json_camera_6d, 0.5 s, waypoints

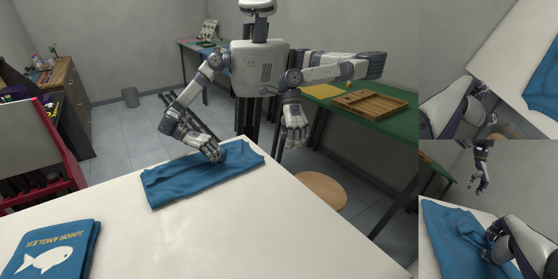R 19 70 797, 50 82 28, 73 -23 -64, 24, tips 15 27 124, 21 67 125, 4 67 125, -13 67 122, -28 69 110. L 293 5 758, 5 81 58, -4 -58 81, 42, tips 15 -18 124, 21 -75 126, 4 -76 125, -12 -76 122, -27 -78 109. Base. Camera 1362, -5 -81 -58
{"right": {"position": [0.019, 0.070, 0.797], "rotation": [0.461, -0.531, 0.710, 0.731, -0.226, -0.644], "gripper": 0.024, "thumb": [0.015, 0.027, 0.124], "index": [0.021, 0.067, 0.125], "middle": [0.004, 0.067, 0.125], "ring": [-0.013, 0.067, 0.122], "little": [-0.028, 0.069, 0.110]}, "left": {"position": [0.293, 0.005, 0.758], "rotation": [-0.998, 0.059, -0.004, -0.038, -0.579, 0.814], "gripper": 0.042, "thumb": [0.015, -0.018, 0.124], "index": [0.021, -0.075, 0.126], "middle": [0.004, -0.076, 0.125], "ring": [-0.012, -0.076, 0.122], "little": [-0.027, -0.078, 0.109]}, "base": [0.000, 0.000, 0.000]}

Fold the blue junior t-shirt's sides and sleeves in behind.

{"right": {"position": [0.000, 0.036, 0.806], "rotation": [0.229, -0.573, 0.787, 0.838, -0.295, -0.459], "gripper": 0.026, "thumb": [0.015, 0.026, 0.124], "index": [0.021, 0.067, 0.125], "middle": [0.004, 0.067, 0.125], "ring": [-0.013, 0.067, 0.122], "little": [-0.028, 0.070, 0.109]}, "left": {"position": [0.293, 0.005, 0.758], "rotation": [-0.998, 0.060, -0.005, -0.039, -0.581, 0.813], "gripper": 0.042, "thumb": [0.015, -0.019, 0.124], "index": [0.021, -0.075, 0.125], "middle": [0.004, -0.076, 0.125], "ring": [-0.013, -0.076, 0.122], "little": [-0.027, -0.078, 0.109]}, "base": [0.000, 0.000, 0.000]}
